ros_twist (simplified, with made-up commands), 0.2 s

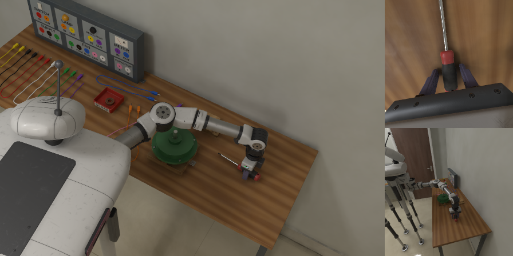R 625 -530 15, 1 -1 -100, 98 -21 1, 51. Base. Camera -461 -525 1569, 61 14 -78, 32 -94 8

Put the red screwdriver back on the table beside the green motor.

twist: {linear: {x: 0.000, y: 0.000, z: 0.000}, angular: {x: 0.00, y: 0.00, z: 0.00}}
gripper: {position: 0.055}
cmd_vel: {linear: {x: 0.000, y: 0.000}, angular: {z: 0.00}}
